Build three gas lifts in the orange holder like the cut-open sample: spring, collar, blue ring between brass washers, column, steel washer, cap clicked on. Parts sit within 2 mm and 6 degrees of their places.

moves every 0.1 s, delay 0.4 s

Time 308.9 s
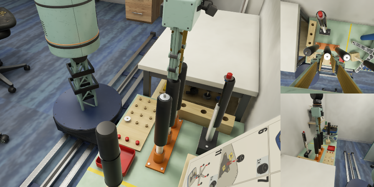C540 R528599404500600500461500408030e487415453

R500509500
R500512499
R500510500
R500506500
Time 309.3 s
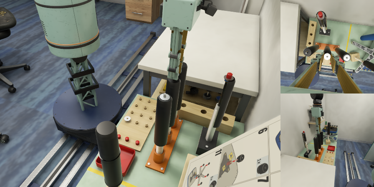C540 R528599404500600500461500408030e488416453

hold
hold
R500501500500500500512
hold
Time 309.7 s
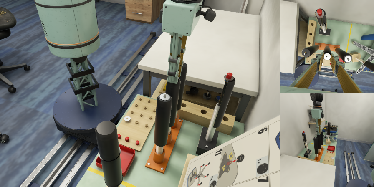C540 R528603404500600500461500408030e489418451

hold
R500501500
R498501501
R491500504
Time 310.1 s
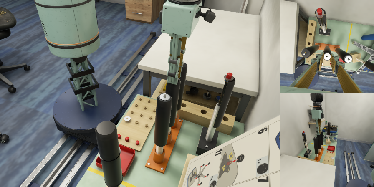C540 R528603404500600500461500408038e489418451

R482500508
R472507513
R467516517
R467528519
